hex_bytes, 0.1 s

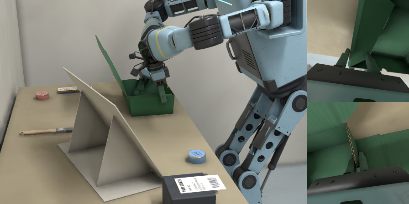R -84 653 2000, -47 88 -6, -15 -1 99, 10. L 25 605 1788, 20 98 9, -17 -5 98, 48. Base. Camera 671, 0 33 94, 100 1 0

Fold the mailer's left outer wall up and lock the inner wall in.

800800800800800800E778277D486D8E278C80B9FB800800800
